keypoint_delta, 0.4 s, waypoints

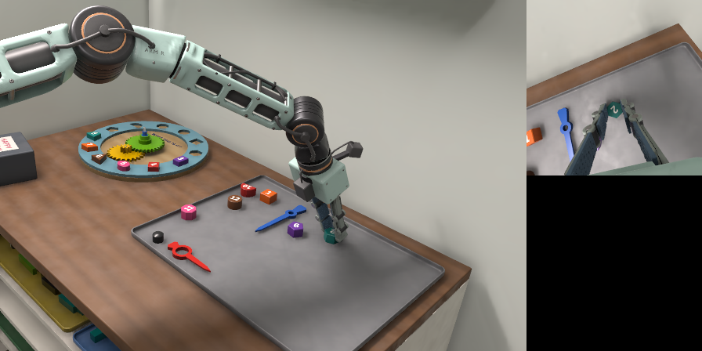R 190 601 943, 33 91 26, 62 0 -78, 29. Base. Camera 639, 4 46 89, 100 -8 0

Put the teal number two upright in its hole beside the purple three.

R491478498512499481479499529 B500500500
